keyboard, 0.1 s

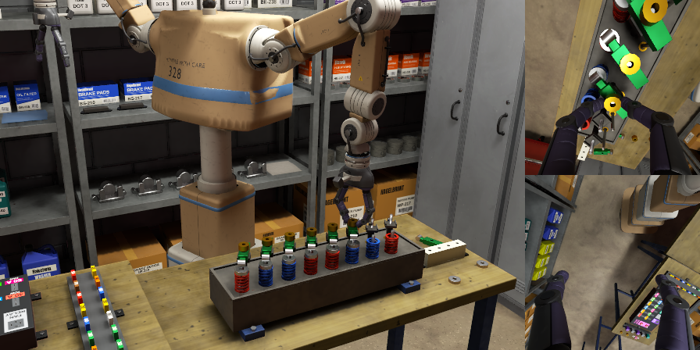R -616 248 1605, 0 100 0, 78 0 -63, 126, tips 0 -74 146, 0 74 147. L 230 588 1232, 0 100 0, -75 0 66, 19, tips 0 18 146, 0 -17 146. Base. Camera 1582, 0 35 93, 100 0 0

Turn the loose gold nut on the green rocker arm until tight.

L> x15 thumb 0 2 1 index 0 -2 2
